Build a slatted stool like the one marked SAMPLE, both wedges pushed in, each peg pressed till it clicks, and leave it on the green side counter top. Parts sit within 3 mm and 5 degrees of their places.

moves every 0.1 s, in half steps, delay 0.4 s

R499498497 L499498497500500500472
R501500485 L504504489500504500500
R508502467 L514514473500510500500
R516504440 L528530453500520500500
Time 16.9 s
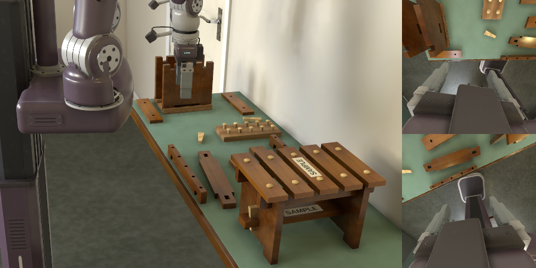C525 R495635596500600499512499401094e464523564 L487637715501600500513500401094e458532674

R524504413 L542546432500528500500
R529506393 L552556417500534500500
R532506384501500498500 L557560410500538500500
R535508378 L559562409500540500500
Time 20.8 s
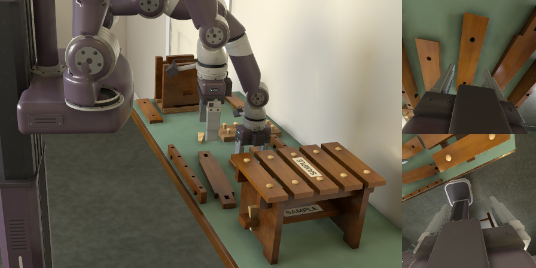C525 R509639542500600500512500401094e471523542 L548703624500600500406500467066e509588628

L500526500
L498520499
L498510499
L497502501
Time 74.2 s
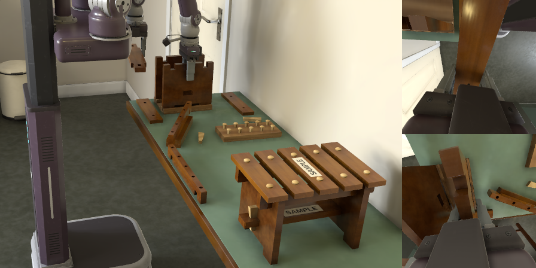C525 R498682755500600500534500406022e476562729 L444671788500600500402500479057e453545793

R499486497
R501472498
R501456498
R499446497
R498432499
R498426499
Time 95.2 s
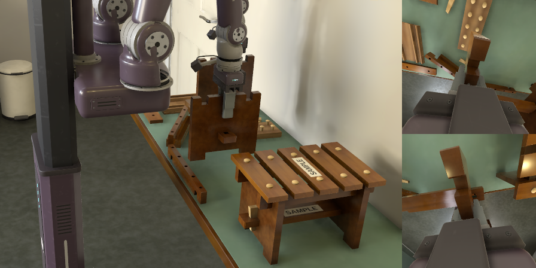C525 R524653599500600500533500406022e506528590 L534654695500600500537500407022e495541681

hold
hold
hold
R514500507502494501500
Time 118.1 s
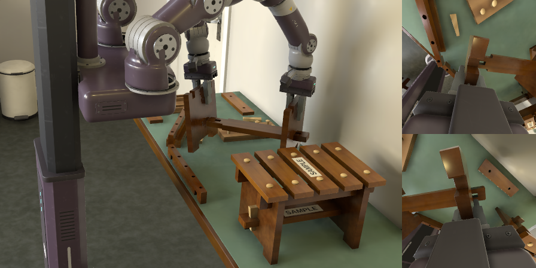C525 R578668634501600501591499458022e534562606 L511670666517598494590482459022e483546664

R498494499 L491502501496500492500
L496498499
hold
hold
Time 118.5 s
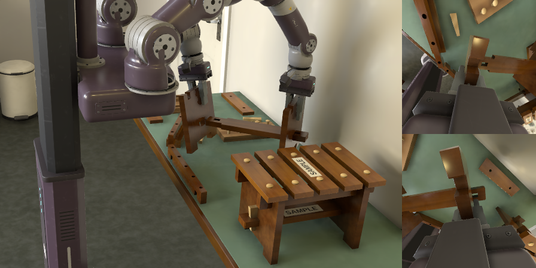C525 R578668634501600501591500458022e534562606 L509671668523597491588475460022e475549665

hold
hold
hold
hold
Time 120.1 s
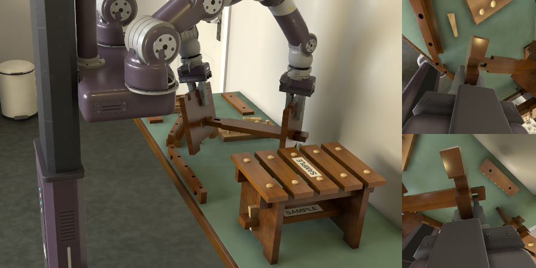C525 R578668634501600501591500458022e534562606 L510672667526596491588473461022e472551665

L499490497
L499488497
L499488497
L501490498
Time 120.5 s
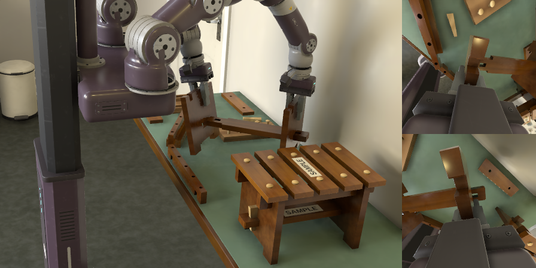C525 R578667634501600501591499458022e534562606 L511672667525596492588474460022e474551664

R496496499 L501492498
L501492496
L504494495502500501500
L508494495503500503500
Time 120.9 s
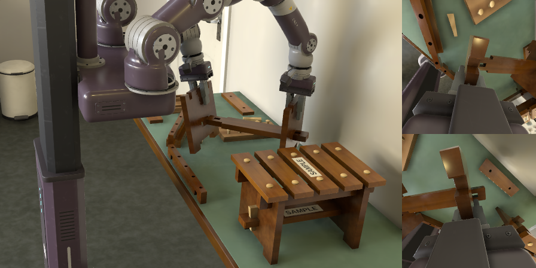C525 R578667634501600501591500458022e534562606 L510671667525596492588474460022e473550664

L508494495500500504500
L508492495500500504500
L510492495500500504500
R496494499500500500500 L496496500498500495500
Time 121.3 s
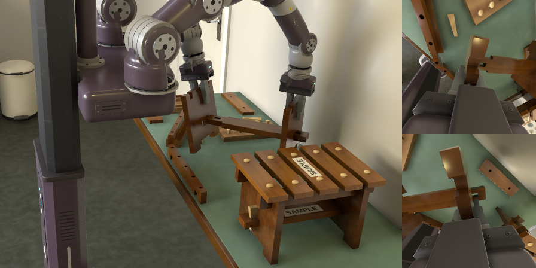C525 R578667634501600501591499458022e534562606 L511670667523597493589476460022e475549664

hold
R494494498
hold
hold
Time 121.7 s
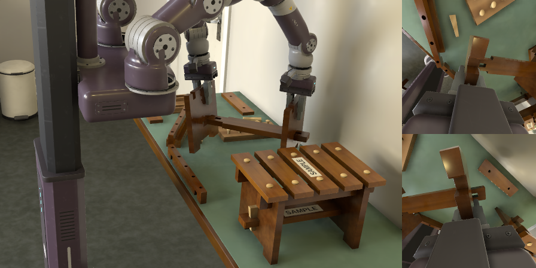C525 R579667634502600500591498458022e534562606 L512670666517598495590482460022e482547664

hold
R496494499502500501500 L494494500
R494494500501500503500 L487494501
R494494498501500503500 L484498503
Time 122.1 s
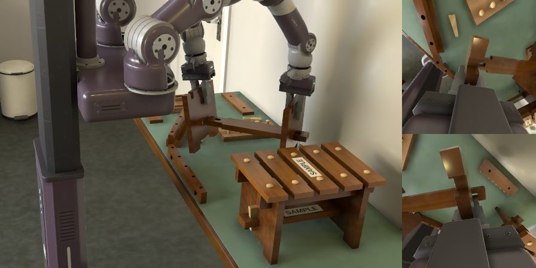C525 R578667634502600500591498458022e534562606 L511670667521598494589478460022e478548664

L486502503499500497500
L489508502498502495500
L493508502496502492500
L496504500
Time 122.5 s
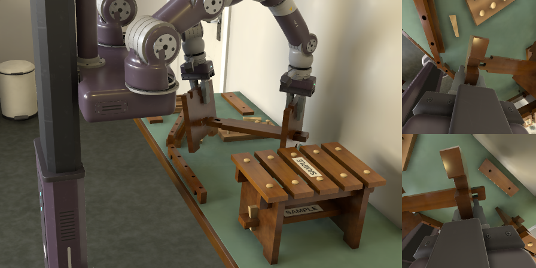C525 R578668634501600500591500458022e534562606 L510670667521597494589478460022e477548664

hold
hold
L497496497498500499500
hold
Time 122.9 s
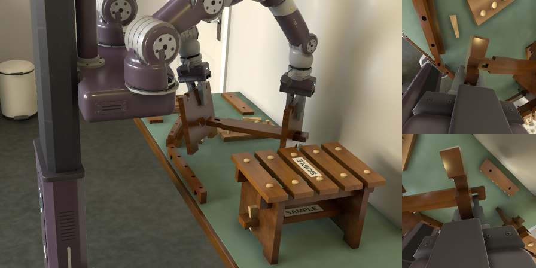C525 R578668634501600501591500458022e534563606 L509672668525596492588474460022e472551665

hold
hold
hold
hold
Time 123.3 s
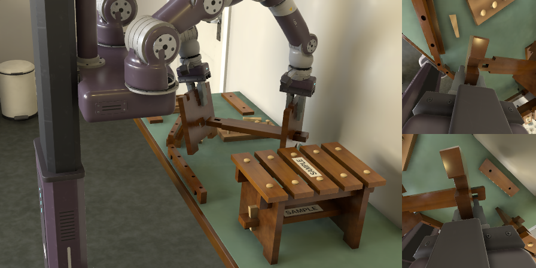C525 R578668634501600501591500458022e534563606 L509672668525596491588474460022e472551665

hold
L499496497
L500496494498500499500
L501494492496500500500
L502494490
L501496492
L505496493
L504494495
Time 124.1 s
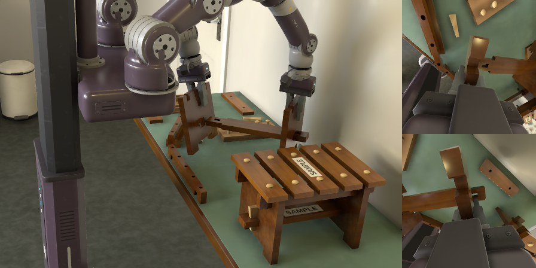C525 R578668634501600501591500458022e534563606 L509672668525596491588473460022e472551665

hold
L498494499
L496492499
L496490499
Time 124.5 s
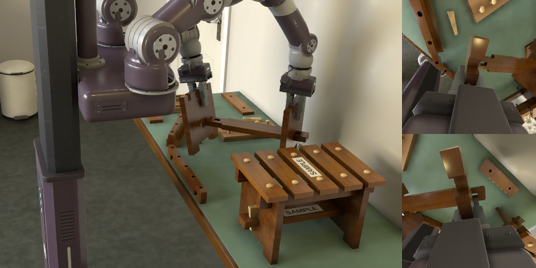C525 R578668634501600501591500458022e534563606 L510672666525596490588473460022e473551665

L496488499
hold
L499494497
hold
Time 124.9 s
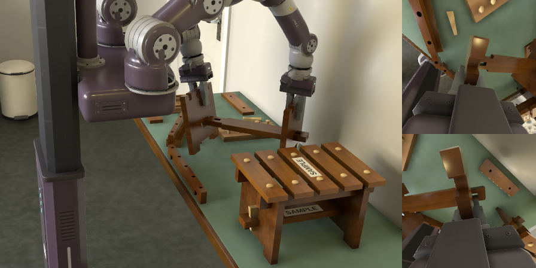C525 R578668634500600501591500458022e534563606 L510672666524596490588474460022e474550665

L503494497501500503500
L506494496502500505500
L507494492502500507500
L508492495502500507500
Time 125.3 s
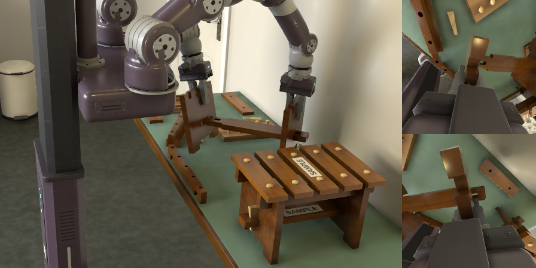C525 R578668634501600501591500458022e534563606 L510671666524596490588474460022e474549665

L508492495502500505500
L508494495502500505500
L509494493502500505500
L511494493500500504500
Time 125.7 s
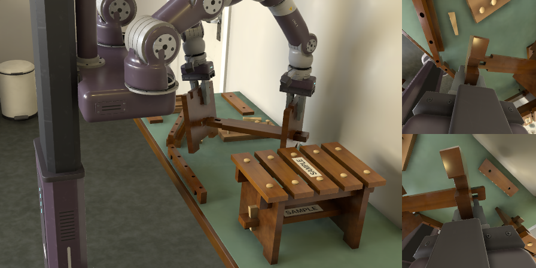C525 R579668634501600500591499459022e534562606 L511670666519598492589479460022e479548665

L513494494500500504500
R498496499500500500500 L496496500498500499500
R496496499 L491494501500500496500
hold
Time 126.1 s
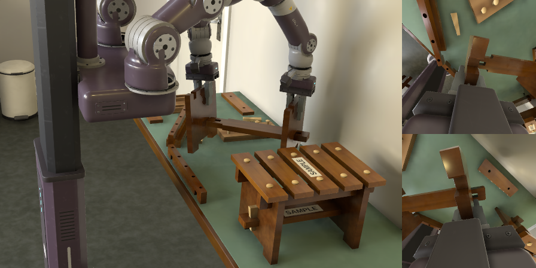C525 R579667634502600500591498459022e534562606 L512670665512599495590487460022e488546664

R494492498502500501500 L494496498
hold
R501496498
L496496499499500502500
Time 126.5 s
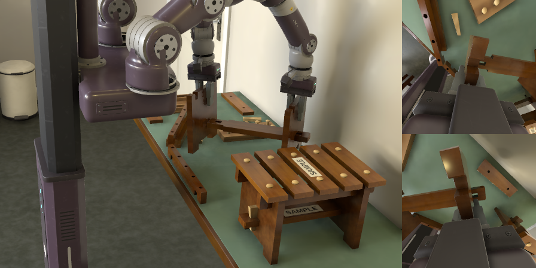C525 R579668634502600500591498459022e534562606 L513670665511599496591488460022e490545664

R496492499501500503500 L491496501499500504500
R494492500500502504500 L486496503
R496494500500502504500 L485498505
L486500503500500496500
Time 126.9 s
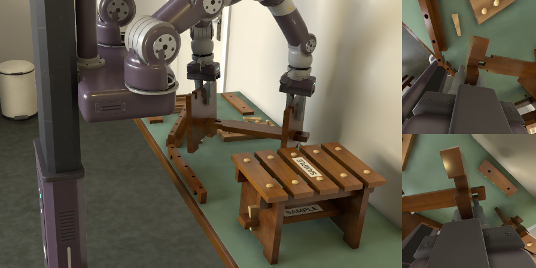C525 R579668634502600500591498459022e534562606 L513670665511599497591489460022e490545664

L484504503495500490500
L484506503493500485500
L484506503491500484500
L486504503492500486500
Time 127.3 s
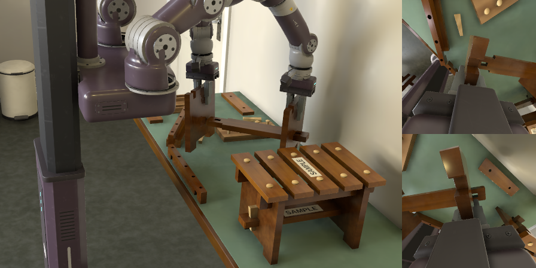C525 R579668634500600500591500458022e534563606 L511670666509600496591490460022e490545665

L491502501495500492500
hold
hold
hold
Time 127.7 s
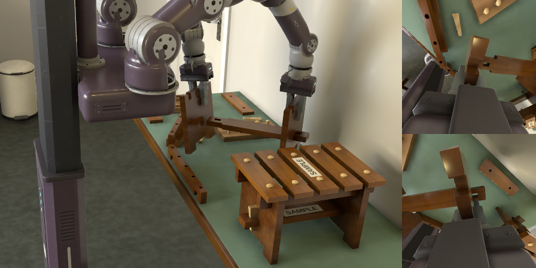C525 R578668634500600500591500458022e535563606 L508672667519598492589479460022e477549665

hold
hold
hold
hold
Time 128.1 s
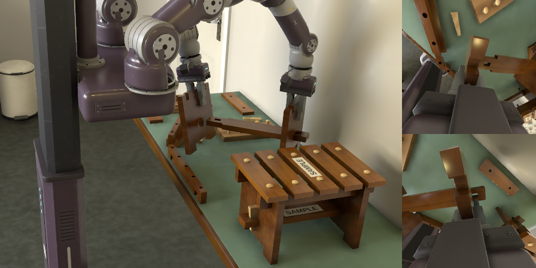C525 R579668634500600500591500458022e535563606 L508673668523597490588475460022e474551666

hold
hold
L498496499501500498500
L501498498
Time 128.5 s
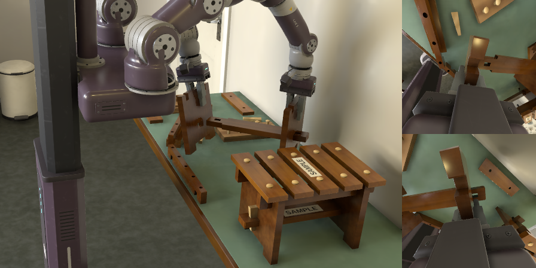C525 R579668634500600500591500458022e535563606 L508673668523597490588475460022e474551666

L506498496501500496500
L510496495
L508496496500500496500
L508496496e506502500
Re503500499 L506494496e513498500
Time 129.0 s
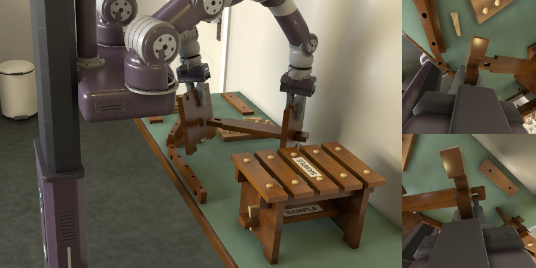C525 R579668634500600500591500458022e535563606 L508673668523597490588475460022e473551665

Le511498500
hold
L499490497
L496488499
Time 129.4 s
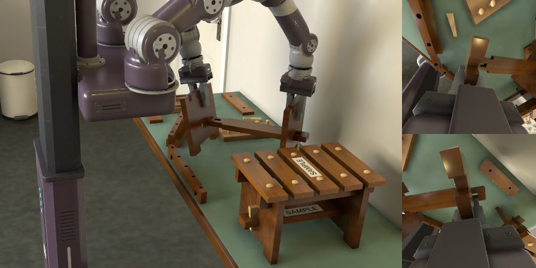C525 R579667634500600500591500458022e535563606 L511673667526596491588473460022e473552665

R496494499 L496488499
L496488499
L496488499
L498490499
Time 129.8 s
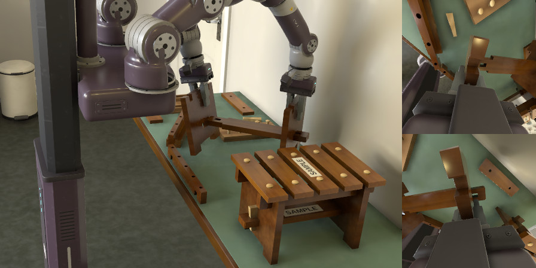C525 R579668634500600500591500458022e535563606 L511672667525596491588473460022e474551665

L499492497
L499494497500500500500
L503494497501500503500
L507494494502500505500
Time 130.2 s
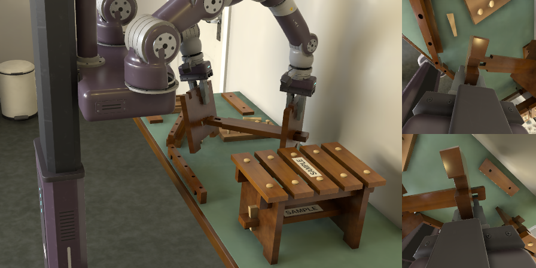C525 R579668634500600500591500458022e535563606 L510670667525596491588473460022e473550665

L507494492502500505500
L508494495500500504500
L508492495500498504500
L508492495502498505500
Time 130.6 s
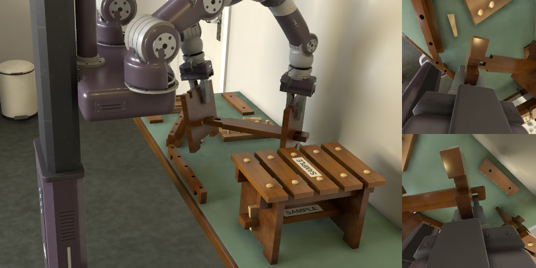C525 R579667634501600500591499458022e535563606 L511670667523597492588476460022e475549665

L508494495502500505500
R496496499500500500500 L496496499499500497500
L494496500
hold
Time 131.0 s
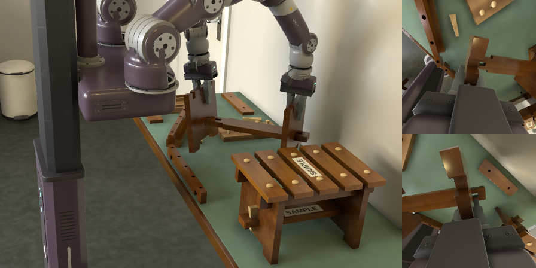C525 R579668634501600500591499458022e534563606 L512670666517598495590483460022e482547664

R496492499502500501500
hold
hold
hold
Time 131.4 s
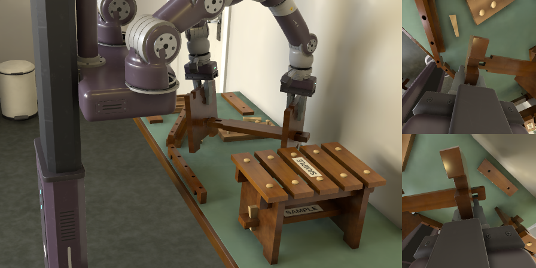C525 R579668634502600500591498458022e534563606 L512670666517599495590483460022e483546664

R494494500501500503500 L489496500
R492494499 L483498504498500499500
R492494499501500503500 L482502504497500497500
R496494499 L486506503495500492500
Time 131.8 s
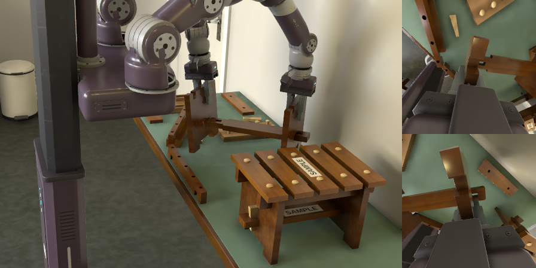C525 R579668634502600500591498458022e534563606 L512670666517599495590483460022e483546664

L488508504493500489500
L489508502493500489500
L492504499496500492500
L496500499
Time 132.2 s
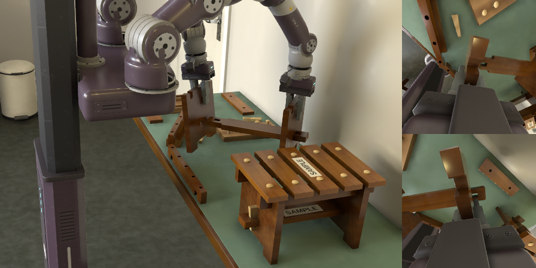C525 R578668634500600500591500458022e534562606 L510671667519598494590480460022e480547665

hold
hold
hold
hold
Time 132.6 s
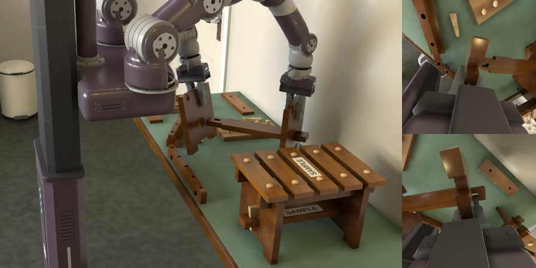C525 R578668634501600500591500458022e535563606 L508673668525596490588473461022e472551665

hold
hold
hold
hold
hold
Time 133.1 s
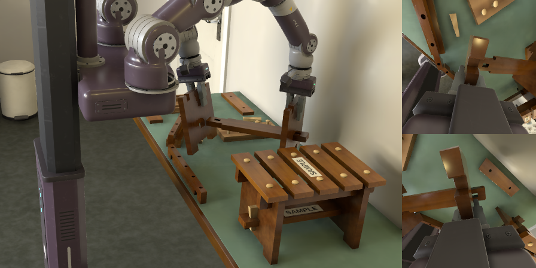C525 R578668634501600500591500458022e535563606 L509673668525596490588473461022e472552665

R496494499 L501494509503500497500
L503494520506498496500
L504494523506498496500
L503496520506498496500
L502496511
hold
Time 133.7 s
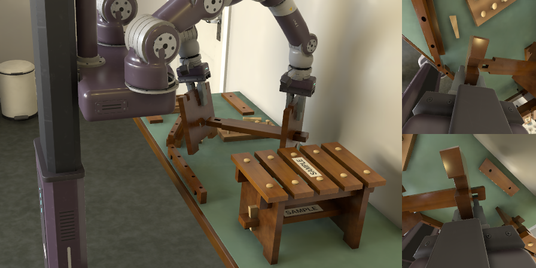C525 R578668634501600500591500458022e534563606 L509672670526596492588473460022e472552665

hold
L499496497500500500500
hold
L496496499
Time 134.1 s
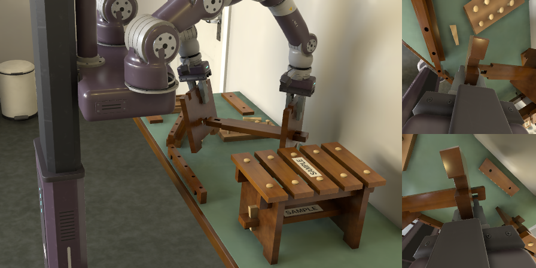C525 R578668634501600500591500458022e534563606 L510672674528596496588472461022e470553666

hold
hold
hold
hold
L499496497
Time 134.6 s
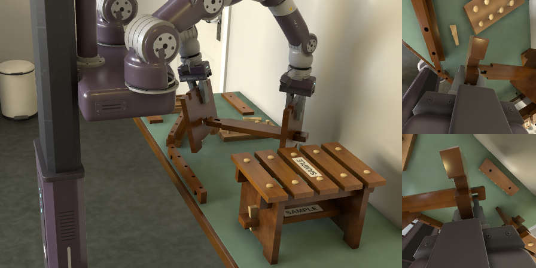C525 R578668634501600500591500458022e534563606 L510672674528596496588473460022e470553666

L504494495
L507492494502500501500
L508492495
L507492494
L504490495
L501488496
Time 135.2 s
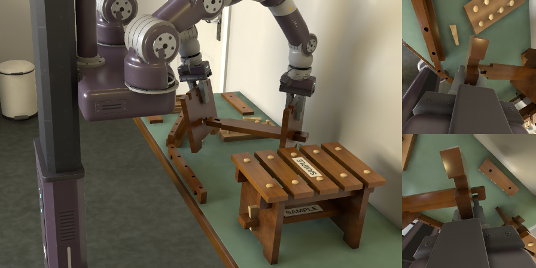C525 R578668634501600500591500458022e534563606 L511672673528596496588473461022e470552666

L501490496499502502500
L504492495503502503500
L507494494504500506500
L507494494502500507500
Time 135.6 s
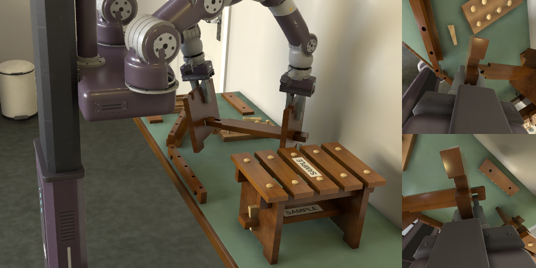C525 R578668634501600500591500458022e534563606 L512671673528596497588474460022e472551665

L506494496502500507500
L506494496504500508500
L506494496504500508500
L506494496504500508500
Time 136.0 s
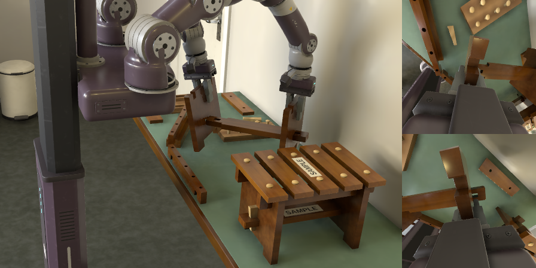C525 R578668634500600500591500458022e534563606 L514670672524597499588477459022e476549665

L507494494504500508500
L507496494505500508500
L506496496505500510500
L503496497
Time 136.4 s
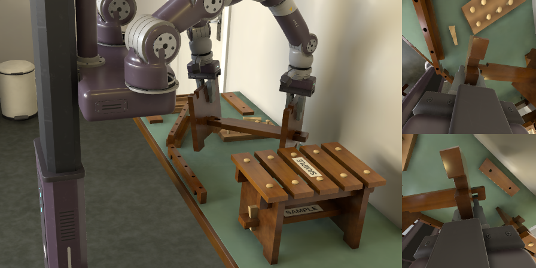C525 R578668634500600500591500458022e534563606 L515670671518598501590484459022e484547665

L501496496501500503500
hold
hold
hold
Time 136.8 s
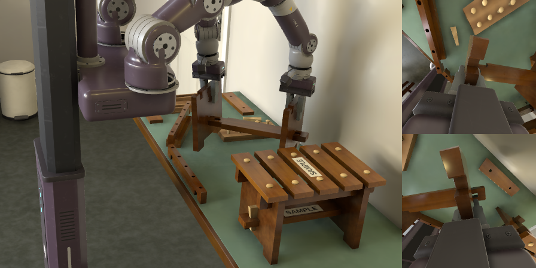C525 R578668634500600500591500458022e534563606 L517670671511599505591492458022e494545664

hold
hold
hold
hold
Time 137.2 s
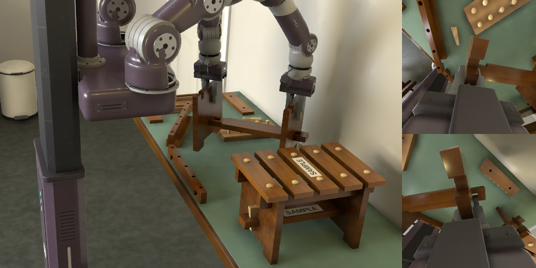C525 R578668634500600500591500458022e534562606 L517670670509599505591494458022e496545664

L507496492
L519496488
L527496484
L529494485
L526494486
L523492489
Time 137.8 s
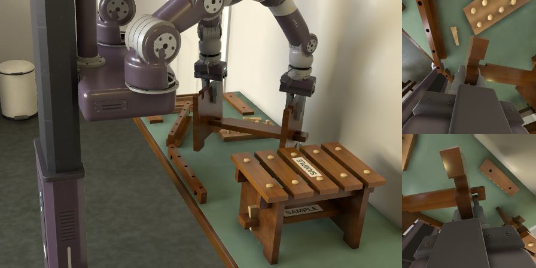C525 R578668634500600500591500458022e534562606 L518669670510599505591494458022e497545663

L517488494501500503500
L513486494500500504500e508496495
L511482498502500507500e492496493
L502474494498500510500
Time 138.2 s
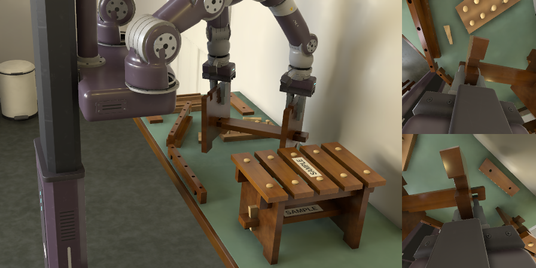C525 R578668634500600500591500458022e534562606 L525669667509599505591494459022e503544662

L502472490
hold
hold
L498496499500500500500
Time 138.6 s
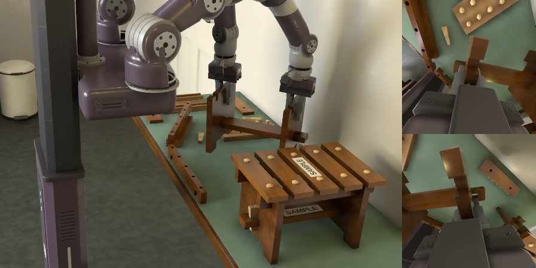C525 R578668634500600501591500458022e535563606 L528668667506600508591498458022e506544660

hold
hold
R483494489 L481494489e487500495
R466494481 L465496480
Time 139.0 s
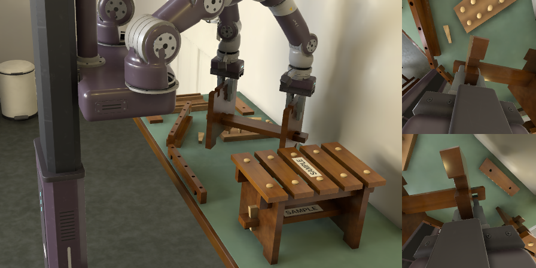C525 R578668634500600500591500458022e534562606 L529665666503600506591500458022e504542660

R457498478 L455500477
R463502480 L460506481
R475518486499500502500 L473520488
R491526495 L485530494
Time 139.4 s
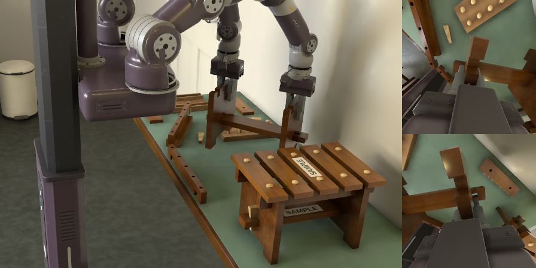C525 R577668633500600501591500458022e534562605 L528665665503600506591500458022e503542659

R498530499 L493534497
R500530500 L494532498
R496526499 L492528499
R494520498 L490522498
